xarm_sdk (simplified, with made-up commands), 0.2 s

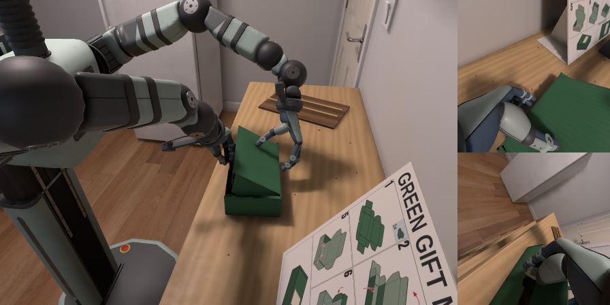R 443 13 947, 23 0 -97, -1 100 0, 0, tips 10 35 103, 19 39 104, 4 43 106, -10 40 101. L 565 27 958, -63 -42 -66, -78 33 53, 73, tips 12 6 104, 18 -80 106, 4 -79 105, -11 -82 102. Base. Camera 552 -548 1399, -13 79 -60, 99 14 -4
right.set_servo_cartesian([443.4, 12.7, 946.8, -179.9, 13.3, -179.2])
right.set_gripper_position(0)
right.move_thumb(9.7, 35.5, 103.4)
right.move_index(18.5, 39.1, 104.5)
right.move_middle(3.7, 42.8, 105.6)
right.move_ring(-10.2, 40.1, 101.2)
left.set_servo_cartesian([565.2, 27.4, 958.0, 140.8, -32.2, -89.5])
left.set_gripper_position(770)
left.move_thumb(12.3, 5.9, 103.6)
left.move_index(18.1, -80.2, 105.9)
left.move_middle(3.5, -79.2, 105.5)
left.move_ring(-10.6, -81.9, 102.3)
base.move(0.0, 0.0, 0.0)

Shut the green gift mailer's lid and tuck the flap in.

right.set_servo_cartesian([440.3, 13.0, 949.3, -180.2, 13.6, -179.4])
right.move_thumb(9.7, 38.5, 102.3)
right.move_index(18.6, 39.4, 104.5)
right.move_middle(3.8, 41.5, 104.9)
right.move_ring(-10.8, 42.5, 102.0)
left.set_servo_cartesian([560.2, 23.7, 951.3, 149.6, -32.4, -89.7])
left.set_gripper_position(749)
left.move_thumb(13.2, 2.8, 104.7)
left.move_index(17.2, -81.6, 105.0)
left.move_middle(3.5, -82.0, 105.5)
left.move_ring(-10.6, -81.4, 102.4)
